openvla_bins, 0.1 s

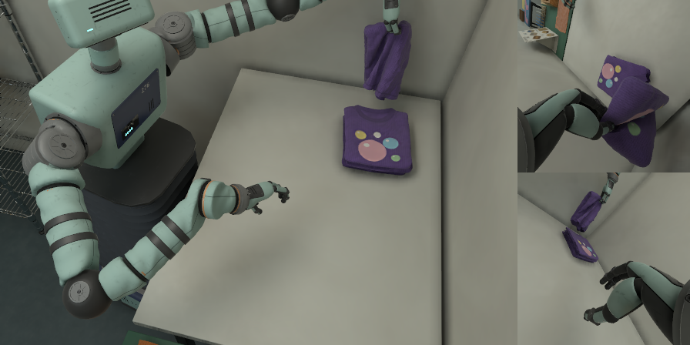R 27 74 1045, 31 46 83, 85 -53 -2, 49, tips 13 9 105, 18 70 105, 3 70 105. L 377 -402 1212, 47 26 84, 14 -97 22, 1, tips 14 -35 103, 19 -49 105, 3 -48 104. Base. Camera 1018, 0 -62 -79

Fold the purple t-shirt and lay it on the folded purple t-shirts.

128 128 128 128 128 128 155 128 128 128 128 128 128 128 128 128 128 130 130 128 128 128 0 128 128 128 128 128 128 128 128 128 128 128 128
